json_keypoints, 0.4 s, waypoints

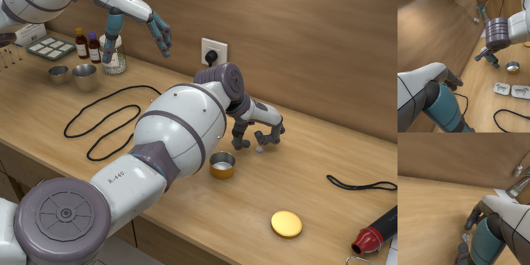R 967 127 13, 0 0 -100, 100 0 0, 18, tips 24 30 133, 25 84 135, 8 54 93. L 701 302 223, 0 0 -100, -100 0 0, 119, tips 22 14 152, 30 -130 154, 6 -130 154. Camera 649 -553 691, 18 74 -65, 97 -24 0
{"right": {"points": [967.9, 126.4, 132.6, 948.4, 126.6, 12.6, 986.5, 126.6, 12.5], "thumb": [24.2, 30.4, 133.1], "index": [25.5, 83.9, 135.0], "middle": [8.4, 53.9, 92.9]}, "left": {"points": [701.5, 302.1, 342.8, 632.0, 302.0, 222.9, 771.0, 302.1, 222.8], "thumb": [21.5, 13.6, 151.9], "index": [29.9, -129.7, 153.6], "middle": [5.8, -130.1, 154.5]}}

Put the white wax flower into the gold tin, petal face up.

{"right": {"points": [975.4, 119.5, 115.9, 956.7, 119.7, -4.1, 993.4, 119.8, -4.2], "thumb": [24.3, 32.6, 132.9], "index": [25.5, 84.9, 135.0], "middle": [8.4, 54.9, 92.9]}, "left": {"points": [701.6, 302.0, 342.8, 632.1, 301.9, 222.8, 771.1, 302.1, 222.7]}}
